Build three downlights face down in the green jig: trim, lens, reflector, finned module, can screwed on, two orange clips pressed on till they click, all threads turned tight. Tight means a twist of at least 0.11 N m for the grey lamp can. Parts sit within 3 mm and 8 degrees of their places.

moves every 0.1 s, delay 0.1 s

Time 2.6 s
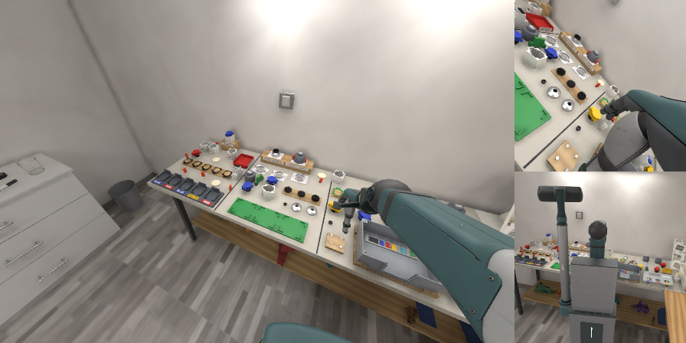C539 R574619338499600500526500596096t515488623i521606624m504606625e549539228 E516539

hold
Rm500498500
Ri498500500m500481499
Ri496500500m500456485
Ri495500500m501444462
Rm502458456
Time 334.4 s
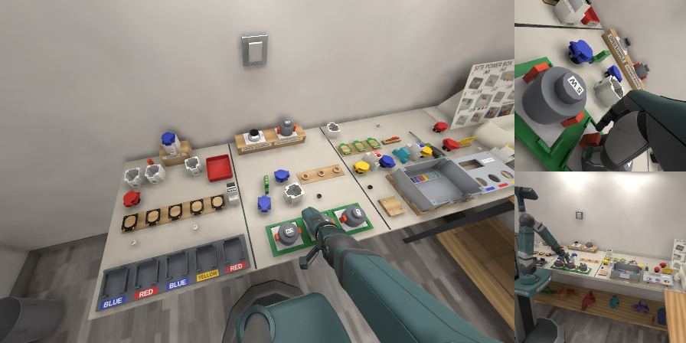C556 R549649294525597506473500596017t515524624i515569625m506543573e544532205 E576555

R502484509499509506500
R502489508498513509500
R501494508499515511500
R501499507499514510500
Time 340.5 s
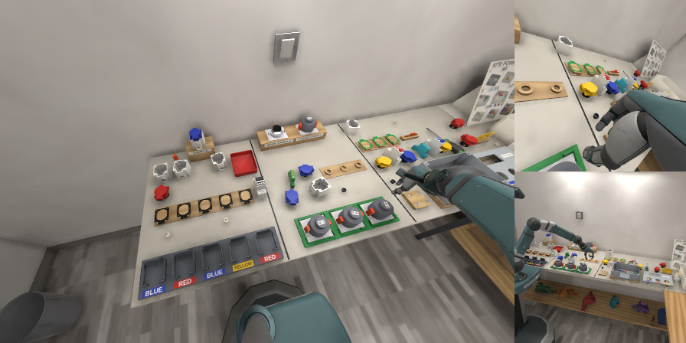C556 R624631323493600506566500575016t514525625i515569625m506543574e567542229 E576555

B428500500
B425500499
B425500499
B425500499
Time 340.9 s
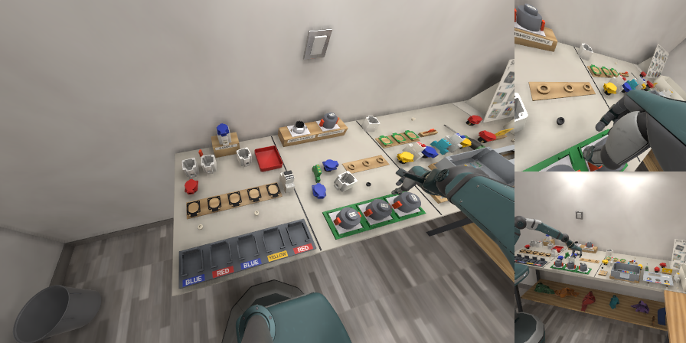C556 R624631323493600506566500575016t514525625i515569625m506543574e567542229 E576555

B427500500
B429500500
B433500500
B438500500
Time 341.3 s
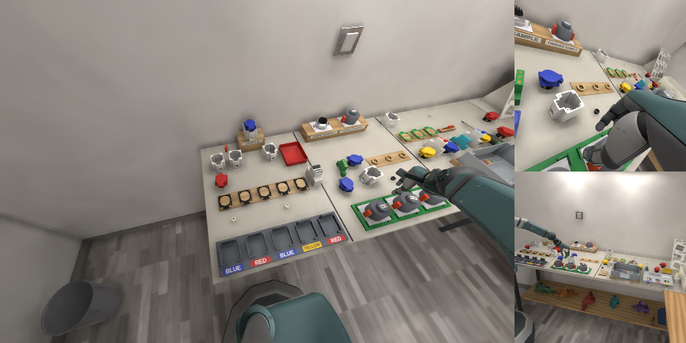C556 R624631323493600506566500575016t514525625i515569625m506543574e567542229 E576555

B444500500
B451500500
B457500500
B465500500
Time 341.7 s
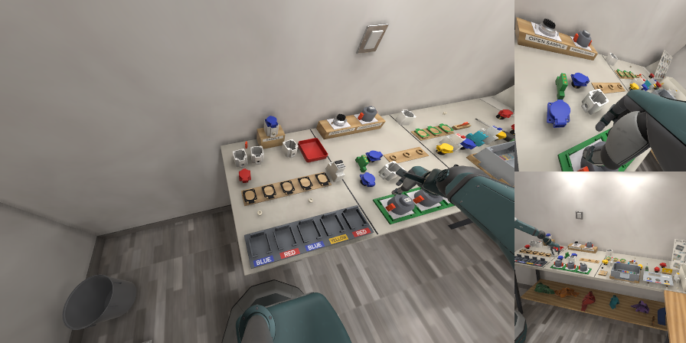C556 R624631323493600506566500575016t514525625i515569625m506543574e567542229 E576555

B473500500
B482500499
B491500500
B498500504
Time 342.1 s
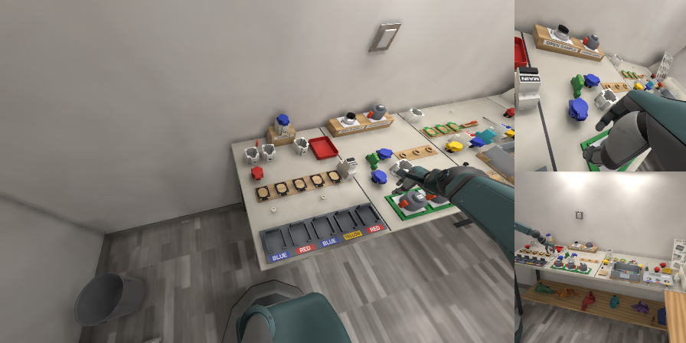C556 R625631323493600506566500575016t514525625i515569625m506543574e567542229 E576555

B501500514
B501500527
R498500501 B500500540
B500500551
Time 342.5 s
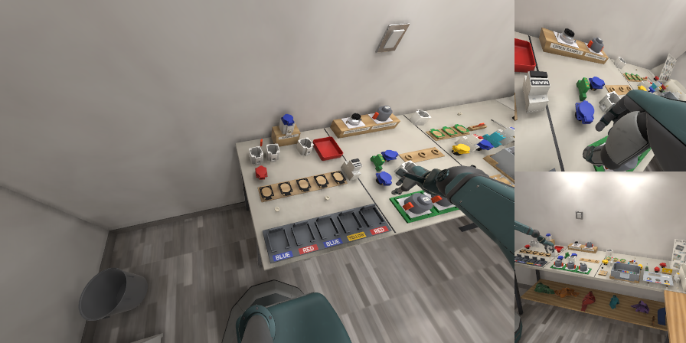C556 R624631323493600506566500575016t514525625i515569625m506543574e567542229 E576555

B500500561
R500500500 B500500570
B500500576
R499499500 B500500580
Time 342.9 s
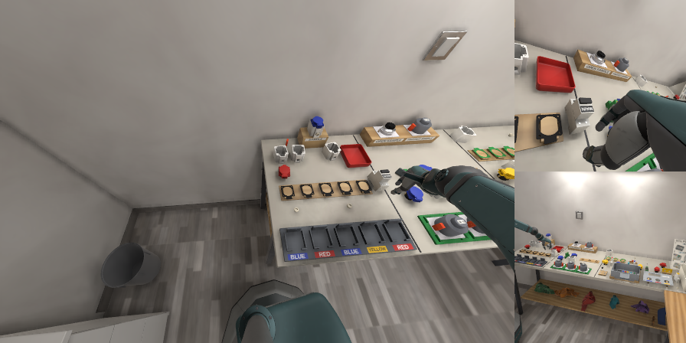C556 R624631323493600506566500575016t514525625i515569625m506543574e567542229 E576555

B500500582
B500500582
B500500579
B500500574
